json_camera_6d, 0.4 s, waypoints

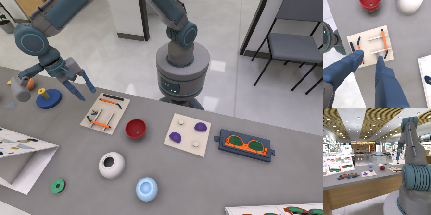R -318 -45 649, 22 61 77, -75 60 -26, 35. Base. Camera 644, -5 -55 -83
{"arm": {"position": [-0.318, -0.045, 0.649], "rotation": [0.619, 0.521, -0.588, -0.755, 0.601, -0.263], "gripper": 0.035}, "base": [0.000, 0.000, 0.000]}

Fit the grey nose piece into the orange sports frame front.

{"arm": {"position": [-0.316, -0.034, 0.667], "rotation": [0.941, 0.090, -0.325, -0.264, 0.798, -0.541], "gripper": 0.035}, "base": [0.000, 0.000, 0.000]}
